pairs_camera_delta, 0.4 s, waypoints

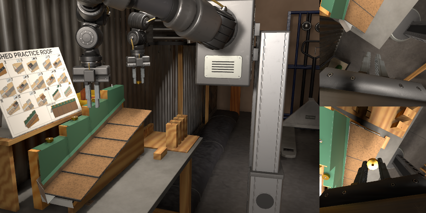R -104 -126 1618, 2 97 23, 97 -8 25, 27. L -212 -9 1051, 1 97 23, 100 -1 1, 14. Base. Camera 652, -1 -97 -24

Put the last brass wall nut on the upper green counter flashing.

R: position x=-104 y=-24 z=+18 rotation rx=-0.1 ry=-21.8 rz=-4.7 grip=-27 | L: position x=+0 y=+0 z=-1 rotation rx=+0.0 ry=+0.0 rz=+0.0 | base forward=+0 left=+0 turn_left=+0.0
